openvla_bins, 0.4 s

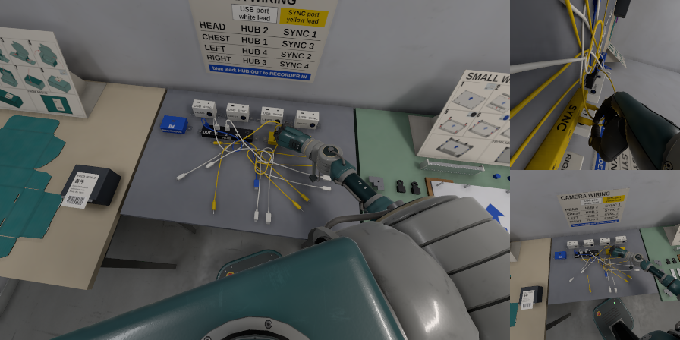R 113 -150 817, -2 -65 76, -100 -3 -5, 0, tips 16 38 106, 19 53 108, 6 44 63, -10 42 57, -22 41 52. Base. Head -18 65. Camera 741, 0 -42 -91

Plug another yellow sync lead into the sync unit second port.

129 129 130 128 128 128 0 129 129 128 129 127 128 128 128 128 128 130 127 128 128 128 128 128 128 128 128
